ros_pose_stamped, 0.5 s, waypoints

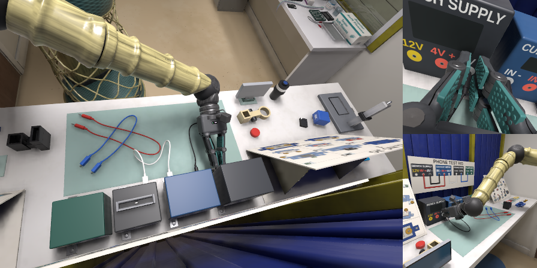R 970 -133 867, 77 -51 -39, -55 -83 -1, 10. Base. Camera 980 -389 1426, -17 45 -88, 73 65 20
pose: {position: {x: 0.9702, y: -0.1331, z: 0.8667}, orientation: {x: 0.798, y: -0.242, z: 0.529, w: 0.157}}
gripper: {position: 0.0103}
base: {forward: 0.0000, left: 0.0000, turn_left: 0.000}

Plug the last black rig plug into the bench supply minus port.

pose: {position: {x: 0.9721, y: -0.1352, z: 0.8668}, orientation: {x: 0.795, y: -0.242, z: 0.534, w: 0.157}}
gripper: {position: 0.0000}
base: {forward: 0.0001, left: 0.0000, turn_left: 0.000}
